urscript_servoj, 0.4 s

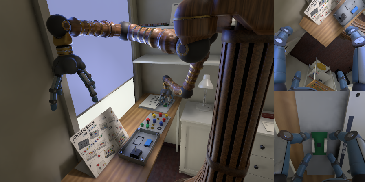R joints 8 12 43 84 -8 -93 -4, 473 -600 885, 0 0 -100, 69 -73 0, 84, tips 0 -52 179, 52 0 179, 0 52 179, -52 0 179. L joints -27 98 80 118 -102 -95 -2, 526 485 1450, 0 0 -100, 0 -100 0, 195, tips 0 110 179, 110 0 179, 0 -110 179, -110 0 179. Torso joints 643. Base. Camera -27 914 1722, 45 -80 -39, -88 -47 -7
servoj([0.1338, 0.2112, 0.7465, 1.4677, -0.1388, -1.6229, -0.0652]) # right
rq_move(145) # right
set_thumb([0.000, -0.052, 0.179]) # right
set_index([0.052, 0.000, 0.179]) # right
set_middle([0.000, 0.052, 0.179]) # right
set_ring([-0.052, 0.000, 0.179]) # right
servoj([-0.4756, 1.7074, 1.3938, 2.0548, -1.7727, -1.6611, -0.0302]) # left
rq_move(0) # left
set_thumb([0.000, 0.110, 0.179]) # left
set_index([0.110, 0.000, 0.179]) # left
set_middle([0.000, -0.110, 0.179]) # left
set_ring([-0.110, 0.000, 0.179]) # left
set_torso([0.643])
set_base([0.000, 0.000, 0.0000])

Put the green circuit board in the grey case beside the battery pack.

servoj([0.1354, 0.2112, 0.7463, 1.4540, -0.1375, -1.6068, -0.0649]) # right
rq_move(147) # right
set_thumb([0.000, -0.050, 0.179]) # right
set_index([0.050, 0.000, 0.179]) # right
set_middle([0.000, 0.051, 0.179]) # right
set_ring([-0.050, 0.000, 0.179]) # right
set_base([0.000, 0.000, 0.0002])
